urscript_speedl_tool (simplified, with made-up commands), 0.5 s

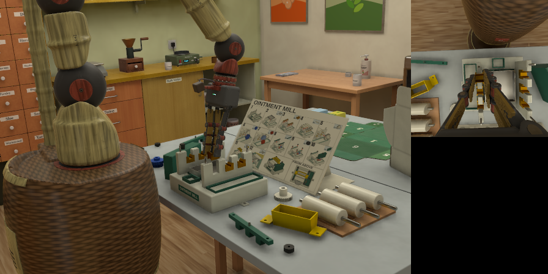R 3 384 1208, -20 97 -13, -56 0 83, 19. Base. Camera 1254, -2 28 96, 100 6 0

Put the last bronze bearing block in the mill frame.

speedl(in_tool([-0.004, -0.002, 0.002, 0.00, 0.00, 0.00]), a=5)
rq_move(238)
set_base([0.000, 0.000, 0.000])
